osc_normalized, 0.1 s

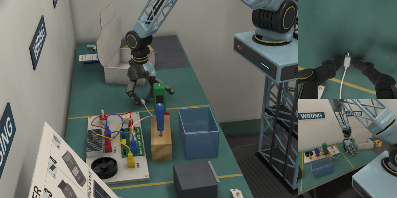R 606 -95 24, 0 0 -100, -99 -14 0, 22, tips 0 -24 176, 30 123 158, 0 22 178, -30 125 157. Base. Camera 1009 1405 893, -24 -84 -49, -95 30 -5

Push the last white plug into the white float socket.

[0.000, 0.000, 0.000, 0.000, 0.000, 0.000, 0.81, 0.000, 0.019, 0.000, 0.000, 0.000, 0.000, 0.000, -0.019, 0.000, 0.000, 0.000, 0.000, 0.000, 0.000, 0.000]
